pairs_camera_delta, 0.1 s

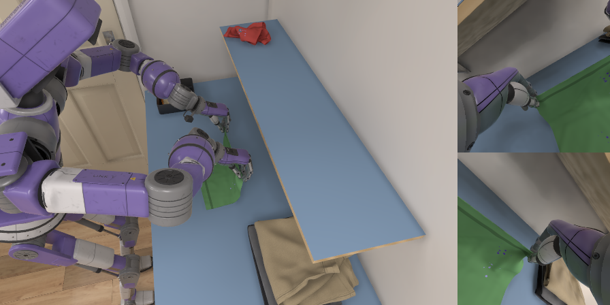R 46 72 1000, 23 73 65, 95 -31 0, 0, tips 13 39 125, 20 49 125, 4 47 126, -13 47 121. L -20 -90 1140, 21 64 74, -94 34 -3, 0, tips 16 -44 125, 22 -56 127, 3 -49 126, -13 -47 122. Base. Camera 1700, -3 -65 -76

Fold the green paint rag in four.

R: position x=-12 y=+6 z=-3 rotation rx=-1.5 ry=-0.4 rz=-0.9 thumb thumb_x=+3 thumb_y=+19 thumb_z=-7 index index_x=+0 index_y=-10 index_z=-4 middle middle_x=+0 middle_y=-4 middle_z=-2 ring ring_x=+0 ring_y=+0 ring_z=+0 | L: position x=-11 y=+5 z=-1 rotation rx=+0.6 ry=+0.9 rz=+0.5 thumb thumb_x=+1 thumb_y=-19 thumb_z=-6 index index_x=-1 index_y=+13 index_z=-5 middle middle_x=+1 middle_y=+7 middle_z=-4 ring ring_x=+0 ring_y=-1 ring_z=+0 | base forward=+0 left=+0 turn_left=+0.0
